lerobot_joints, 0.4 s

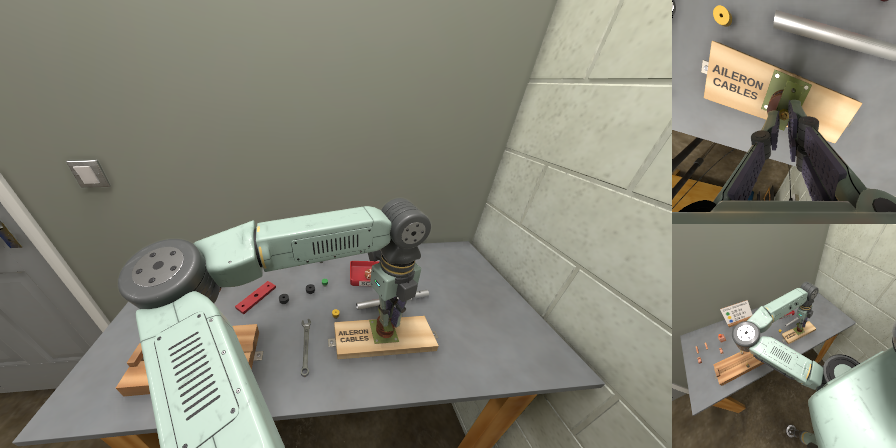R joints -46 104 78 121 72 93 -103, 609 -118 88, 0 0 -100, 44 -90 0, 10. Torso joints 599. Base. Camera 246 0 548, 86 0 -51, 0 -100 0
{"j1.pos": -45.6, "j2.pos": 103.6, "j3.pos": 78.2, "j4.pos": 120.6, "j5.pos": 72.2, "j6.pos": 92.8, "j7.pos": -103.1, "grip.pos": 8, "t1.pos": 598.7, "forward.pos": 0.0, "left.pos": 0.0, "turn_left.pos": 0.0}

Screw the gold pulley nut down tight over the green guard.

{"j1.pos": -44.9, "j2.pos": 98.7, "j3.pos": 75.5, "j4.pos": 120.7, "j5.pos": 74.8, "j6.pos": 97.7, "j7.pos": -57.1, "grip.pos": 0, "t1.pos": 598.6, "forward.pos": 0.0, "left.pos": 0.0, "turn_left.pos": 0.0}
